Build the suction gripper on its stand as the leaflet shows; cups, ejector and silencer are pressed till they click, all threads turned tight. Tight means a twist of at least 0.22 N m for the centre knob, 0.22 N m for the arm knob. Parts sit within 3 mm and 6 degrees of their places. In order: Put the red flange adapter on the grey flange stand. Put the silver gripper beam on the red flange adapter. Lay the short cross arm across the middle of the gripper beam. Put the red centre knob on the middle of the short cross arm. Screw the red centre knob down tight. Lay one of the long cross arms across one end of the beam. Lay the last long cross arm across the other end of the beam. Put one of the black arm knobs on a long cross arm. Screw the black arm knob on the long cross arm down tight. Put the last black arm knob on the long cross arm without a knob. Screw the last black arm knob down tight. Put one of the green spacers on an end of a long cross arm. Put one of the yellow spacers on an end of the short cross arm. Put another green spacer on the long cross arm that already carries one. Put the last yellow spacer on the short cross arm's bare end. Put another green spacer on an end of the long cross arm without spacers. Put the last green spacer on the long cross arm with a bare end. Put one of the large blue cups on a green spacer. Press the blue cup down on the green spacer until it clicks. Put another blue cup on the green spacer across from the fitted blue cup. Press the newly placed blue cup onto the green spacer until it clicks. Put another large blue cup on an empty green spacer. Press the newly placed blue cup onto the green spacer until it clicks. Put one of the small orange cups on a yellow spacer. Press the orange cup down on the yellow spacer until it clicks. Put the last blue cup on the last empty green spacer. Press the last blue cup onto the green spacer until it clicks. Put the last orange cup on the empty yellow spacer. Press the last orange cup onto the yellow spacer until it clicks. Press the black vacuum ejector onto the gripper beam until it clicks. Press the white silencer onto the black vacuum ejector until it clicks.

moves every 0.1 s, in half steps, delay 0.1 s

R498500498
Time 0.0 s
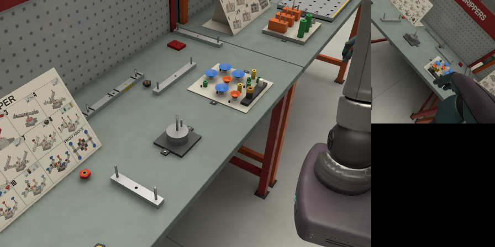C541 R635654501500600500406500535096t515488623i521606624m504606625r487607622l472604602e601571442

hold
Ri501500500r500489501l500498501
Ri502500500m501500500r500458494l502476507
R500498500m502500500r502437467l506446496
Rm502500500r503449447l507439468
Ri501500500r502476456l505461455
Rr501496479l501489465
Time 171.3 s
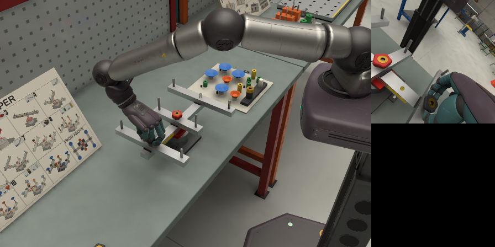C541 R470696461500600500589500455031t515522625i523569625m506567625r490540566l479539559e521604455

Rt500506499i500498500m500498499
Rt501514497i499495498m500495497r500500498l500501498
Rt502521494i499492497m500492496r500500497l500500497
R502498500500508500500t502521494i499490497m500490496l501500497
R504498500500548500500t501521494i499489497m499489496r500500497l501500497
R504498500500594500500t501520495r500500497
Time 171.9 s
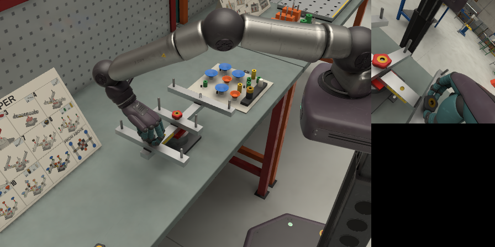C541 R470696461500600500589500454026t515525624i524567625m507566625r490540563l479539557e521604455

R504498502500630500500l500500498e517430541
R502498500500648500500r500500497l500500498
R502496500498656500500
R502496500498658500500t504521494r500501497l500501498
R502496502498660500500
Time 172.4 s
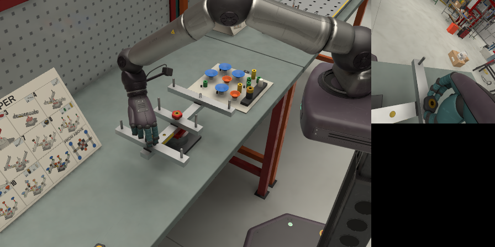C541 R470696461500600500530500405026t514524624i524566625m506564625r490540559l479539553e524591461

R502498502500660500500i498491498m500492497
R504496502500658500500t503522494r499501499l500501499
R504496500500658500500
R504498500500650500500
R506498500500644500500r500501499l500501499e539462417
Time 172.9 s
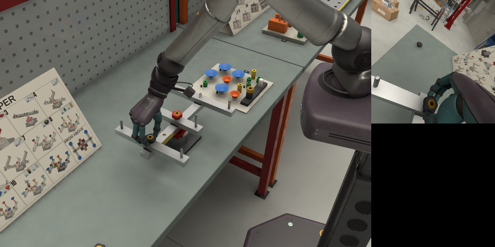C541 R470696461500600499423499437026t515523624i523565625m506563625r490541557l478541552e533574458

R508498501500640498500e536486370
R506498500502642498500
R506498500502648500500
R506498498502652500500
R506498498502656502500
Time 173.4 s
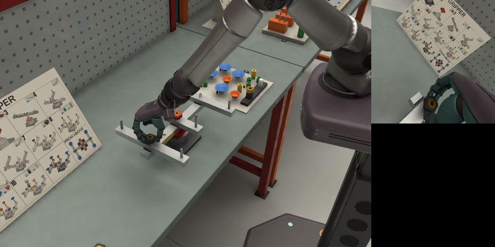C541 R470696461501600499404501529026t514524624i524566625m506564625r490542556l478542551e540571436

R504498496502656502500e521572387
R504498494502658500500
R502498494502658500500
R502498494502658500500
R502498494500658498500
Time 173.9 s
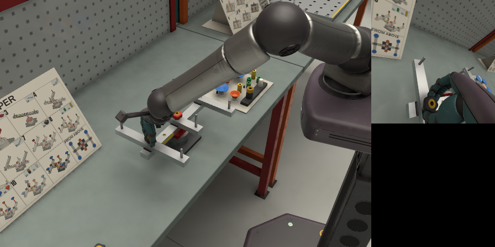C541 R471696462500600499470501595026t514524624i523566625m506564625r490542556l478542551e543583416

R502498494500658498500
R500498496498658498500
R500498496500630498500t502511498i499495499m500496499
R500498498500584498500t500499500i500499500m500499500
Rt500497500i500502500m500502500
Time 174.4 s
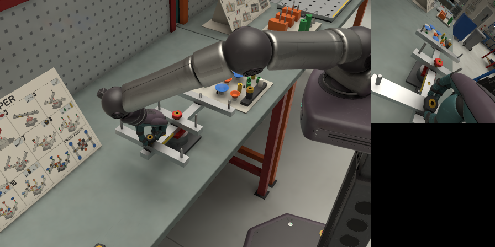C541 R471696461499600500573500568027t514524624i524566625m505565625r490542556l478542551e530600424

Rt501496500i500504500m500504500
Rt501494500i500508500m500509500r500499502l500499501
R502498498498502500500t501496500i500508500m500509500r500497503l501497503
R502498500t501499500i500504500m501505500r500499506l500499504
Rr500499504l500499503
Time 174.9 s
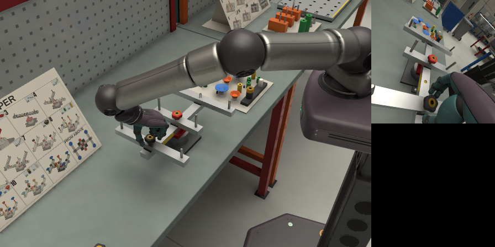C541 R471696461500600500580500560042t514518624i524575626m506575625r490540559l478540553e528604428

R502498502500474500500r500500503l501500506
R502500502500430500500r500500502l501499504
R502498502500388502500r500500502l501500504
R504496500500362502500r500500502
R504496502502350500500r500500502l500500501
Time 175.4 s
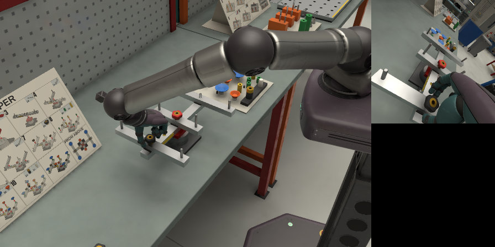C541 R470696461499600499553501584041t515519624i524575626m507575625r490540564l479539559e531600423

R504496500502346500500r500500502
R504498500502344500500
R504496498502344500500
R504496498502344502500
R506498496502344502500
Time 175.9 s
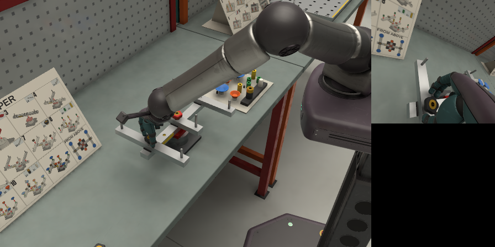C541 R470696462501600499455501589041t515519624i524575626m507575625r490540566l479539560e543583415

R506498496500344502500
R506498496500344502500e464440654
R504496496498348502500e460452679
R504496494498356502500
R504494494496360502500e468494648
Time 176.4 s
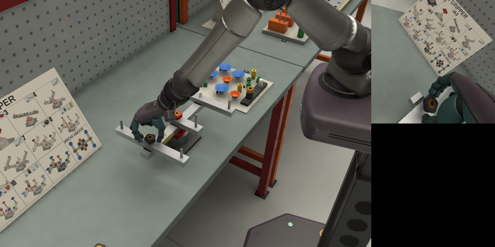C541 R470696461501600501400501507041t515519624i524575626m507575625r490540566l479539560e540571437

R504494496496358502500
R506496498498352500500
R510500505498348498500e454564545
R510500507500346498500e450578526
R511502507500346496500t499503500
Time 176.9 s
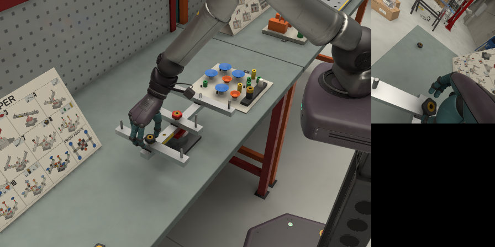C541 R469696460498600500439499421043t516516625i524575626m507575625r490540566l479539560e533573458

R510500507500346496500t498504500
R510500507500346496500
R508500507500346498500
R508500507500346498500t500502499
R506498504500356498500
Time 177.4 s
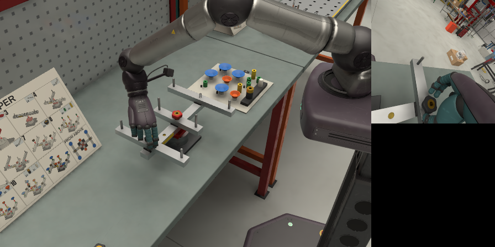C541 R470696460499600500538500407040t514520625i524575626m507575625r490540566l479539560e524591460

R504498504500396498500t501499500
hold
hold
R504498502t500499500
hold
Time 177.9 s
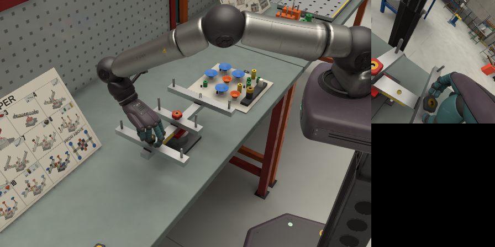C541 R470696461500600499581500441040t515519624i524575626m507575625r490540566l479539560e521602456

R504498500500498500500
hold
hold
R504498502500490500500
R504498502500482500500t500505500i500494500m500495500
